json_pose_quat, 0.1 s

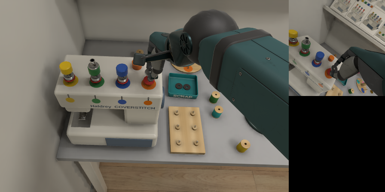R 548 -200 286, 15 14 -98, 77 -64 3, 10, tips 15 30 124, 15 64 125, 7 44 64. Base. Camera 317 71 687, 38 -43 -82, -71 -71 4
{"arm": {"position": [0.548, -0.200, 0.286], "rotation": [0.032, -0.899, -0.425, -0.097], "gripper": 0.010, "thumb": [0.015, 0.030, 0.124], "index": [0.015, 0.064, 0.125], "middle": [0.007, 0.044, 0.064]}, "base": [0.000, 0.000, 0.000]}

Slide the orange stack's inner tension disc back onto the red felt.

{"arm": {"position": [0.548, -0.200, 0.273], "gripper": 0.000, "thumb": [0.016, 0.040, 0.122], "index": [0.017, 0.054, 0.122], "middle": [0.007, 0.045, 0.064]}}
